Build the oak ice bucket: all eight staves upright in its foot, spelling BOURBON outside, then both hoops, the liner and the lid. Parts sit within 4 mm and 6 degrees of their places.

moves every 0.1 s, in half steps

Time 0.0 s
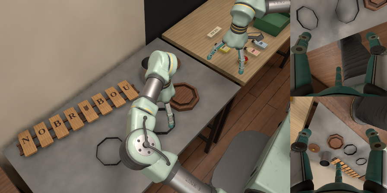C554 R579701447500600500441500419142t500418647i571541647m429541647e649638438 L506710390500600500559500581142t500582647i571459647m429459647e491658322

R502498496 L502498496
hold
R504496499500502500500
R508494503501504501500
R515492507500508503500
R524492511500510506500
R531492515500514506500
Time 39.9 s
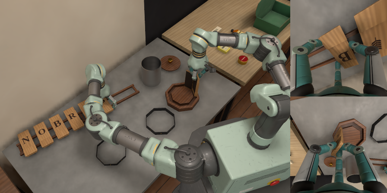C554 R551745461504600501401505485004t500486646i505505644m494505644e618696453 L436779446502600499417501444078t500538648i544471647m456472647e448720377

R499504496500498500500
R500508497
R501512499
R501512499
R503512497
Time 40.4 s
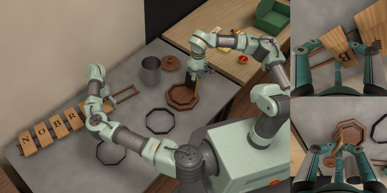C554 R551748461505600501401505484004t500486646i505505644m494505644e618697453 L436779446502600499417501444078t500538648i544472647m456472647e448720377

R503512497
R503512497
R503512497
R503512497
hold
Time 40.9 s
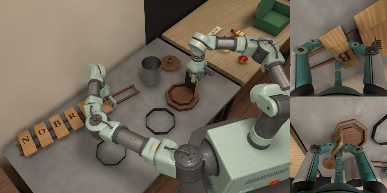C554 R551751460505600501401505484004t500486646i505505644m494505644e618699454 L436779446502600499417501444078t500538648i544471647m456472647e448720377

hold
R503498500
hold
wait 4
Rt500512494i491491493m510493493 L503476497
Rt500503499i498498499m503498499 L504456499
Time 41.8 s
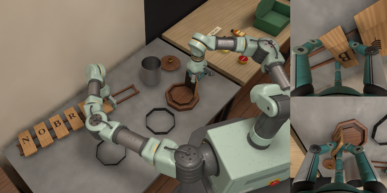C554 R551751461505600501401505484004t500486646i506506644m494506644e618699454 L436778446502600499417501444078t500538648i544472647m456472647e448720377

Rt500499500i501500500m499500500 L511426497502508496500
R504496499t500498500i502501500m498501500 L524408496505518490500
R504480499t500497500i503502500m497501500 L551402493511542476500
R503458497t500495499i506503500m494503500 L577410491517566462500
R494426494500502503500t500486499i516508501m485507501 L598422487524584453500
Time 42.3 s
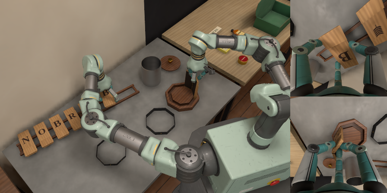C554 R551747461505600501401505484015t500480646i510508644m489508644e618698453 L445761446517599503407517467078t500538648i544472647m456472647e446712375

R485404487500502506500t500487500i517508502m483508502 L608432486528592448500
R468386478500504511500i514506502 L611438486535594447500
R453378468500504514500m492504501 L612442485541592447500
R439372459499506520500 L612444487551588446500
R431370453499508523500i502501500 L614444486558584448500
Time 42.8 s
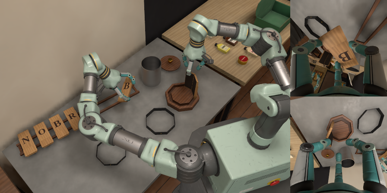C554 R542723455495600501401496487045t500469647i526515647m473516646e613684450 L469748443555583505422549538078t500538648i544472647m456472647e444712371

R425370450498508524500 L612444487565578447500
R422378447498510524500 L615442487569574448500
R417400444498510527500 L615444487576566447500
R412426443498510530500 L615446487581560448500
R425456450496508525500 L609448487582552450500
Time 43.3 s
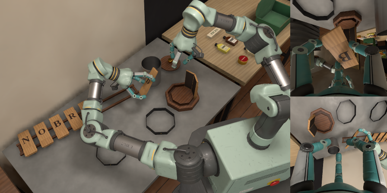C554 R523702444477597500403477495047t500469647i527516646m473516646e602674443 L493736441584553506473533590078t500538648i544472647m456472647e444722369

R443476463498506518500 L599452488578546454500
R469490479500504511500 L579462491562534463500
L557472493543524473500
R500498494500500503500 L533482497523512484500
L517490498
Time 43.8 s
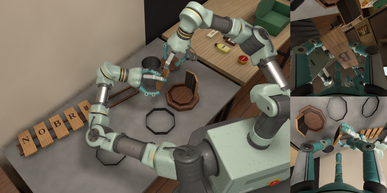C554 R517700441471596500404471497047t500469647i527516646m473516646e597675442 L506729440595531503497501600078t500538648i544472647m456472647e447732371

R503498497 L506496497503502497500
L503498497
hold
R503502497t500504500i497498500m503498500
R497520500t500505500i496498500
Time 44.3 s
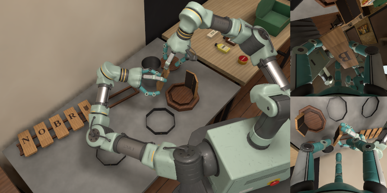C554 R517700441471596500404471497044t500471647i526515646m474515646e597675442 L507729440595531502498500600078t500538648i544472647m456472647e448732371

R492544500t500505500i496498500m504498500
R486558500t500505500i496498500m504498500
R487560498t500505500i496497500m504498500e487556512
R492540497t500505500i496497500m504498500
Rt500505500i496497500m504497500
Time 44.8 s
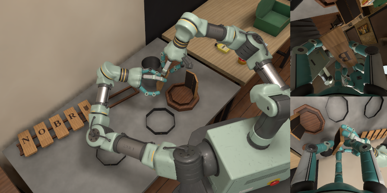C554 R514711441471596500404471497030t500478647i520512646m480512646e595683444 L506729440595531502498500600078t500538648i544472647m456472647e448732371

R501502499t500505500i496498500m504497500
Rt500505500i496498500m504497500
Rt500505500i496498500m504498500
Rt500505500i496498500m504498500
Rt500505500i496498500m504498500
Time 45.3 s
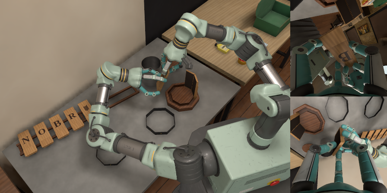C554 R514711441471596500404471497017t500485647i515509647m485509647e595684444 L506729440595531502497500600078t500538648i544472647m456472647e448732371

Rt500501500i496497500m504498500
Ri495497500m502499500
Ri495497500m499500500
Rt500500499i495496499
Ri494496499
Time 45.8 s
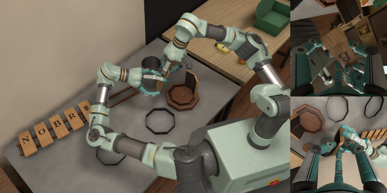C554 R514711441471596500404471497014t500484647i510507648m486508647e595684444 L507729440595531502497500600078t500538648i544472647m456472647e448732371

Ri494495499
Ri494495499
Rt500504499i495496497m504497498
Rt500511495i488491491m512493493 Lt500494499i499504500m500503500
Rt500517492i481487485m519489488 L504496496t500498500i500501500m500501500
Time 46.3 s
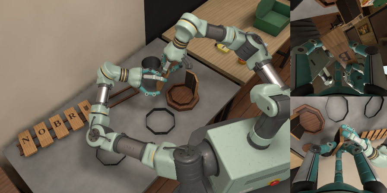C554 R514711441471596500404471497006t500485647i504506646m491506644e595684444 L507729440595531502497500600079t500538648i543472647m456472647e448732371

Rt500518490i481486484m518489488 L503498494t500501500i501500500m499500500
Rm514490491 L503498492t500502500i502499500m498499500
Ri483486486m515490490 Lt500503499i504498500m497498500
L503496492t500504499i505498500m496497500
R507496499 L500496494t500518498i510496500m491496500
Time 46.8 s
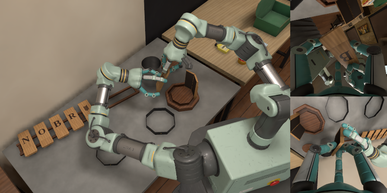C554 R514711441471596500404471497004t500486646i504505645m492505643e595684444 L507729439595531502497500600088t500543648i547469647m453470647e447732370

R524498499501498501500 L483490494t500515499i507499500m493498500
R545500498503492500500 L462486495497498503500t500510499i503501500m497501500
R568510499509462497500 L428490494481490512500t500501500i498503500m502503500
R581520501516430493500 L403502493463478524500t500499500i495504500m505504500
R582532502523400489500 L383520493438466537500
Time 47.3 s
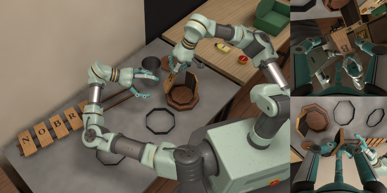C554 R525714441473596499408474472004t500486646i504505645m493505643e603685448 L494729438592539505490512599097t500555647i550471647m451471647e445727368

R576536502526384487500i484486487 L374534492422454546500
R571538502526378487500 L374544492415446550500
R568538502526374487500 L374548492415438553500
R568538502524374488500 L374550492419432554500
R566538500522374488500 L376550494426424556500
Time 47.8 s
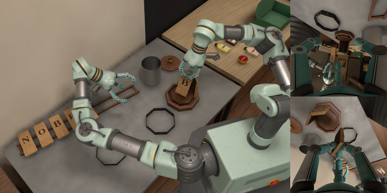C554 R539722442484599498464492407004t500486646i504505645m493505643e616683450 L466740437570572506442551563095t500555647i548472647m452472647e442713366

R566538500517374489500 L377550493432418556500
R566538500516374488500e540498504 L378550494441414556500
R565538502513372488500t500518490i485485487 L378552494448410555500
R562542502513374488500 L377554495455406557500
R551552507510382488500 L380556495463402557500
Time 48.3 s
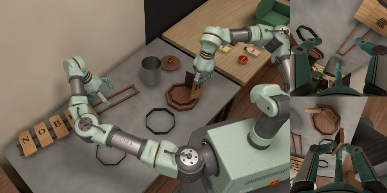C554 R553731443494600499552502414004t500486646i504505645m493505643e625682451 L438752436532595504406533492095t500555647i548472647m452472647e442707367

R538560511509396489500 L386560496470404556500
R517558515504430493500 L402570496479418548500
R498548516502462496500 L426580498483438538500
R491530511 L458576499491464522500
L483564500495484513500e509540516
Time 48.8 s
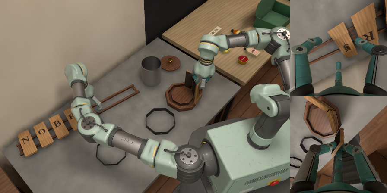C554 R555742446499600500581500442004t500486646i504505645m493505643e626684452 L420768435504600499417502444095t500555647i548472647m452472647e443712370

L497538497e507534507
R503498497501502501500 L503516497e505520509
hold
R503498497
Ri486485488
R501498499 L504498499i497502500m503502500
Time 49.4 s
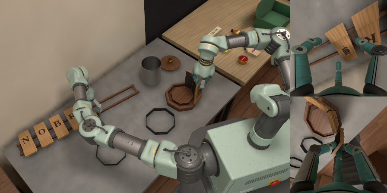C554 R554742446499600500581501441004t500486646i504505645m493505643e625685452 L419772435502600499417501443095t500555647i548472647m452472647e444716370

R494502503503498503500 L503508497t500499500i496502500m504503500
R487508510503498506500 L503518497t500498500i496502500
R483512514 L501528499t500497500m502501500
R483510514 L503530500t500496500
R488506511 L503528500i494504500m506503500
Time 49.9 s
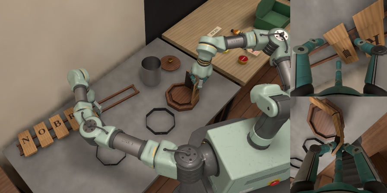C554 R552744448497600501581503442004t500486646i504505646m493505643e624687452 L419776435502600499417501444087t500552647i544474647m456475647e444718370

L503522497i500501500m501500500
L503512497
R503496497 Lm498499500
Li501499500
hold
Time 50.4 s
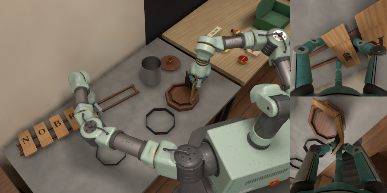C554 R551745449496600501581504442004t500486646i504505646m493505643e623687452 L419779435502600499417501444084t500551647i543475647m457475647e444720370

hold
Lt500489500
Lt500487500
Lt500487500
Ri487484488 Lt500487499
Lt500486498
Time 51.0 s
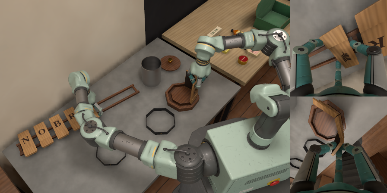C554 R551745449496600501581504442004t500486646i504505646m493505643e623687452 L419779435502600499417501444079t500540647i543473647m457473647e444720370

Lt500487498
Lt500489498i500504500m500504500
Lt500491498i499506500
Lm500506500
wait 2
R501500499
R500502500t499519489i487484489
R500506500
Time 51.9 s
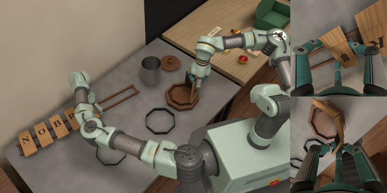C554 R550745449496600501581504442003t500486646i504505646m493505643e623687452 L419779435502600499417501444078t500537647i544471647m457471647e444720370

R500508500
R501512499
R503512497
R503514497
R504512499
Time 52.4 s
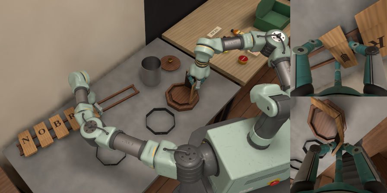C554 R550748449496600501581504442003t500486646i504505646m493505643e623689453 L419779435502600499417501444078t500537647i544471647m457471647e444720370

R503512500
R503512500
R503510497
R503506497
R503502497
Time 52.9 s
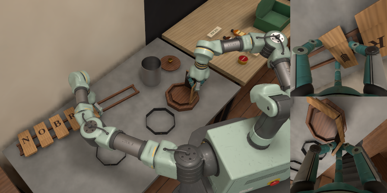C554 R550750449496600501581504442003t500486646i504505646m493505643e623690453 L419779435502600499417501444078t500537647i544471647m457471647e444720370

hold
Rt499519489i488484489m515490489
Rt499519489m514490490
Rt500514493i490491493m510493493 L503492497
Rt500504498i497497498m503498498 L503476497
Rt500499500i501500500m499500500 L506452497
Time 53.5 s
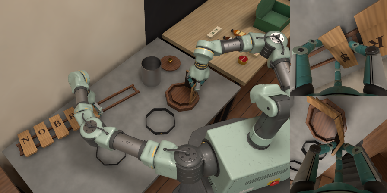C554 R550750449496600501581504442005t500485646i504506646m492506644e623691453 L419778435502600499417501444078t500537647i544471647m457471647e444719370

Rt500498500i502501500m498501500 L516426499502506496500
R504496499t500497500i503501500m497501500 L530408499506518489500
R503480497t500496500i505502500m496502500 L562406502511542476500
R501458499501500501500t500486500i519509500m487507502 L593412502518564464500
R496430496501496501500t500485500i521510500m484508502 L619426503522584454500
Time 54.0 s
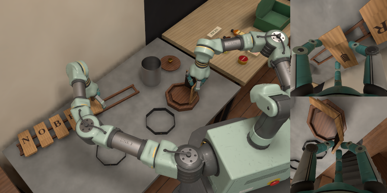C554 R550747449496600501581504442025t500475647i515511646m484510645e623689453 L430761436517599503407517466078t500537647i543471647m457471647e442712367

R489408494503492503500t500490500i516507500m487507502 L630434503528592448500
R473392489501482507500m492504501 L640440505535594447500
R459380486503472511500 L643442505542592446500
R447374482502464514500 L643444505551588446500
R438370479504458516500 L641444507559586446500
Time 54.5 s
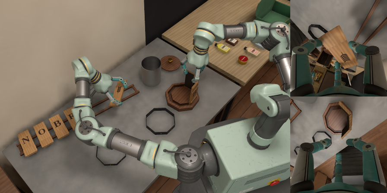C554 R542724447490599502589510456046t500468647i527516646m474516646e619676448 L460748438555584505421549537078t500537647i543471647m457471647e442712366

R434372477505456517500 L643444505566580448500
R430378476507452519500 L644444507574574447500
R423400474509448519500 L644444507579568447500
R420424474511446520500 L641444507582560447500
R428456477509454519500 L636448506582554450500e525578520
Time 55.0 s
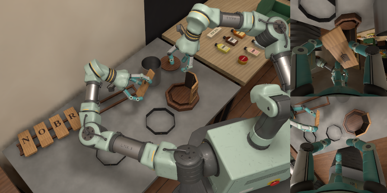C554 R526703442477597501597523492046t500468647i527516646m474516646e609664441 L490736439584554506473532591078t500537647i543471647m457471647e443722367

R447478482508464514500 L624454506576544453500
R472492491505480509500 L600464504560534462500
L571472502543522473500
L538482500524512485500
L518490499
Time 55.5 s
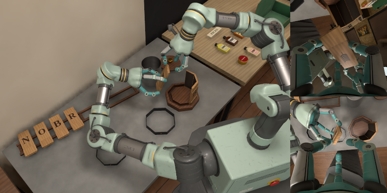C554 R520701441472596501596528504046t500468647i527516646m474516646e605664439 L507729440595532503496500600078t500537647i543471647m457471647e448734371

R503498497
hold
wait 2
R501502499t500501500
R494520500500498503500t500506500i497498501m503498501
R486544502
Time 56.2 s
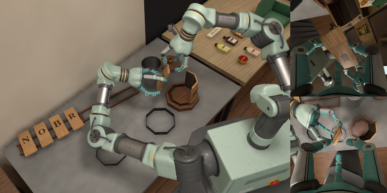C554 R520702441471596501596529504045t500470647i526515646m474515646e604664440 L507729440595531503496500600078t500537647i543471647m457471647e448734371

R482558504t500506500i496498500m504498500e481552521
R482558501t500506500i495497500m505497500e481550518
R487538498t500505500i495497500m505497500e484536512
Rt500505500i495497500m504497500e491518505
Rt500505500i495497500m505497500
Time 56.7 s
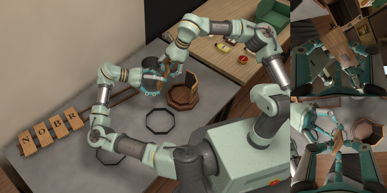C554 R516712441471596500595529505029t500479647i520512647m480512647e602672443 L507730440595531503496500600078t500537647i543471647m457471647e448734371

Rt500505500i495497500m505497500
R504498499t500505500i495497500m505497500
Rt500505500i495497500m505497500
Rt500505500i495497500m505497500
Rt500501500i495497500m505497500
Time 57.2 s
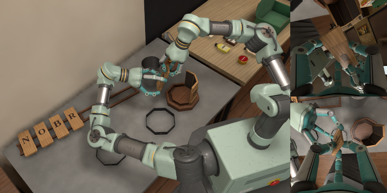C554 R516712441471596500595529505015t500486647i513508647m486508647e602672443 L507730440595531503496500600078t500537647i543471647m457471647e448734371

Ri499499499m506496499
Rm506496499
Rm506496499
Rm506495499
Rt500505498i497497498m505496497
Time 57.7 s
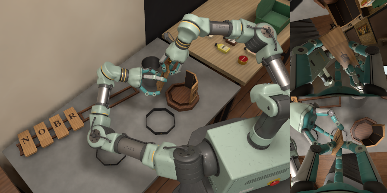C554 R516712441471596500595529505011t500484648i512508647m492506648e602672443 L507729440595531503496500600078t500537647i543471647m457471647e448734371

Rt500511495i488493494m512491492
Rt500518491i481489488m519487485
Rt500519489i481488487m519486484 Lt500493499i499504500m500504500
Rt500519489i485489489m518486485 L504498496t500498500i500502500m500501500
L503498494t500501500i501500500m499500500
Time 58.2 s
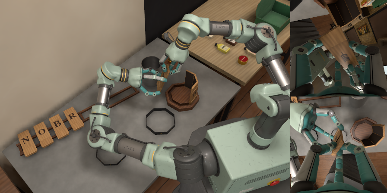C554 R516712441471596500595529505004t500487646i507506644m496506646e602672443 L507729440595531503496500600079t500538648i543471647m456471647e448734371

Ri486488490m517485486 L503498492t500502500i502499500m498499500
Lt500503499i504498500m497498500
L503498492t500503499i505498500m496497500
R506498497 L500496494t500517499i510497500m492497500
R523498498 L485490493i507499500m494499500
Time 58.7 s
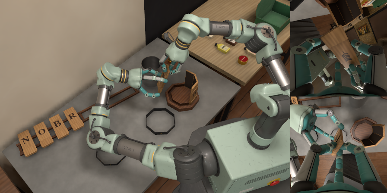C554 R516712441471596500595529505004t500486647i507506644m496506646e602672443 L507730439595531503496500600096t500550647i551468647m450469647e448734370

R542500498500494500500 L465486495499500501500t500511500i503501500m498501500
R562512496507466496500 L434488491486494508500t500502500i498503500m502503500
R571528491514432489500m516484486 L410496489471486516500t500499500i496504500m504503500
R565544485522402482500 L386512484451472530500i496504500m503503500
R553552480523388481500 L370526480437464538500
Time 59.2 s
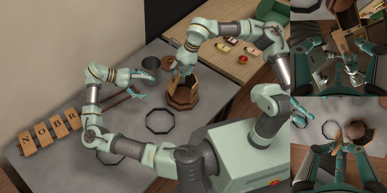C554 R528718440477597498588521543004t500486647i507506644m496505646e610673446 L490730437591542506486517598096t500555647i549472647m452472647e444727367

R544554477523380481500 L362538477425454546500i498501500
R543556479520378481500 L361542475421450547500
R544554480516376482500i487487490m515483487 L362544477422442549500
R544558483513378482500 L362544477427436550500
R540564493510386482500 L362546477432430551500
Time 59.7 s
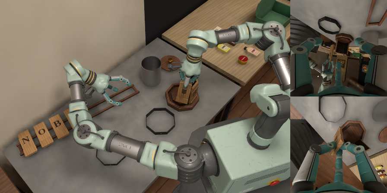C554 R537730436492600498523504597003t500486647i507505644m495505646e612673446 L459740433569572506441551562094t500555647i548472647m452472647e441713363

R532572502509400483500 L362546477436426552500
R519566512506434489500 L362548477443420551500
R509554519502466496500 L361548478448418552500
R504532516 L361548478456414553500
R503514509500498500500 L363548478465412553500
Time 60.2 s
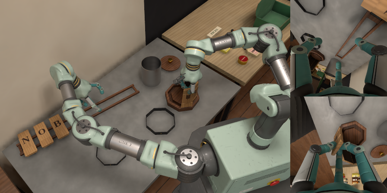C554 R540742439499600499485501599003t500486647i507505644m496505646e611677447 L428752428535593504407535496094t500555647i548472647m452472647e441706364

L369550478472412552500
Rt499520489i488488491m514483487 L379556480476418550500
L401566483482432542500
L430574490486452532500
L462572495494472520500
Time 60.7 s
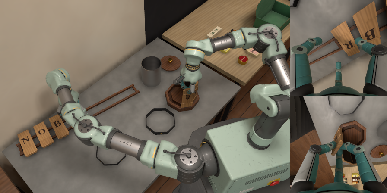C554 R540742439499600500485500599003t500486647i507505644m495505646e610677447 L404765424505600499416504446094t500555647i548472647m452472647e442709366

L486558500
L500536500
R503496497
hold
hold
Rt499521488i489488491m513483487
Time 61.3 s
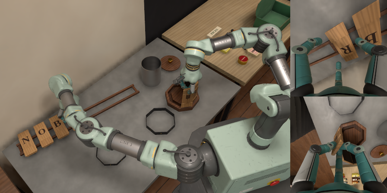C554 R540742439499600500485500599003t500486647i507505644m495505646e610677447 L403772424502600499417501444094t500555647i548472647m452472647e442714366

R503498500 L503498497t500497500i497502500m503502500
R503502506497502500500 L502508496i496502500m504502500
R502506514496504501500 L502518496t500497500i496502500
R502510520494504500500i490488492m512482488 L502526496t500501500i499501500m501501500
R502510523 L503528497t500495499i493504499m507504499
R501508521 L503526497t500498500i499501500m501500500
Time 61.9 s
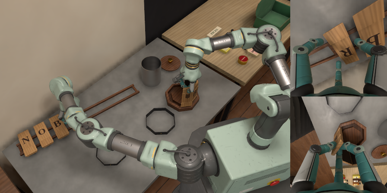C554 R540744442499600497487503599003t500486647i507505644m495505646e611679448 L403776424502600499417501444086t500552647i543475647m456475647e442716367

R500504517 L504522496t500494499i492505499m508505499
R501502510 L504512496t500501500i503499500m498499500
Lt500501500
R503498500
Rt499521488i491488492
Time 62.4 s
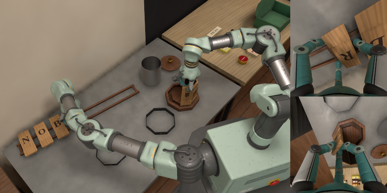C554 R540745444499600497487503599003t500486647i507505644m495505646e611680448 L403779424502600499417501444083t500550646i543475646m457475646e442718367

hold
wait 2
Lt500487500
hold
Rt499522488i492488493 Lt500488500
Lt500488499
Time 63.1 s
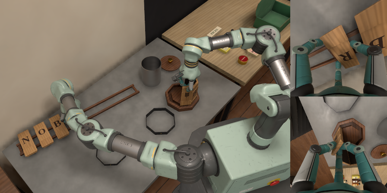C554 R539745445500600497487503599003t500486647i507505645m495505646e610680448 L403779424502600499417501444079t500541647i544474646m457474646e443718366

Lt500487499
Rt499522487 Li499502500
Lt500491499i499504500m500504500
hold
Li499506500
hold
Rt499522487i493487493
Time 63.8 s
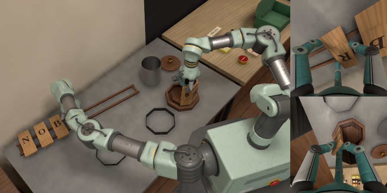C554 R540745445499600497487503599004t500486647i507505645m495505646e610680448 L403779424502600499417501444079t500538648i544471646m457471646e442718367

Rt499522487
Rt499522487
Rt499522487
R501500499t499522487
R503504500t499522487
R503508500t499522487
R503510500t499522487m511483489
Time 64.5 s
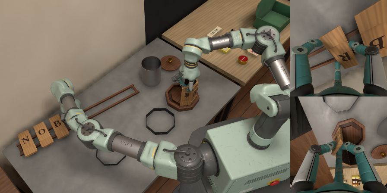C554 R539746445499600497487503599004t500486647i507504645m495505646e610680448 L403779424502600499417501444079t500538648i544471646m457471646e442718367

R503512497t499522487
R503512497t499522487
R503512497t499522487
R501512499t499522487i494487494
R501512499t499522487
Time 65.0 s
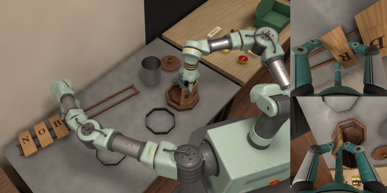C554 R539749445500600497487503599004t500486647i507505645m495505646e610682449 L403779424502600499417501444079t500538648i544471646m457471646e442718367

R501512499t499522487
R504508499t499522487i494486493
R504504499t499522487
Rt499522487
Rt499522487
Rt499522487
R501498499t499522487
R503498497t499522487
Rt499522487
